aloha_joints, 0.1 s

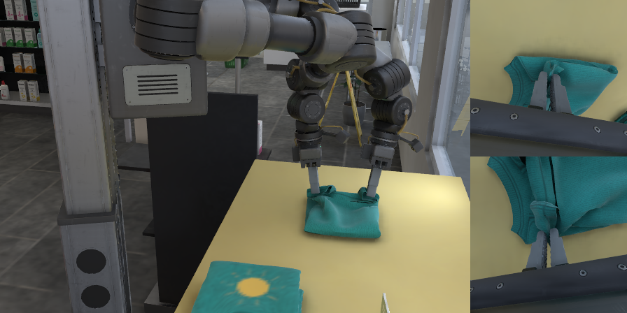R joints 81 -19 -120 81 -69 -10 31, 420 62 853, 13 -10 -99, -32 -95 5, 7. L joints 82 -6 -128 53 -51 31 -43, 551 21 852, -22 -17 -96, -31 -92 24, 7. Torso joints 829. Base. Camera 46 -1103 1432, 13 92 -38, 99 -15 0
[1.440, -0.097, -2.230, 0.917, -0.886, 0.542, -0.742, 0.07, 1.420, -0.331, -2.099, 1.417, -1.203, -0.181, 0.535, 0.07, 0.829, 0.000, 0.000, 0.000]

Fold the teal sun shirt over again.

[1.444, -0.108, -2.232, 0.925, -0.897, 0.520, -0.727, 0.24, 1.419, -0.319, -2.098, 1.434, -1.195, -0.194, 0.538, 0.25, 0.829, 0.000, 0.000, 0.000]
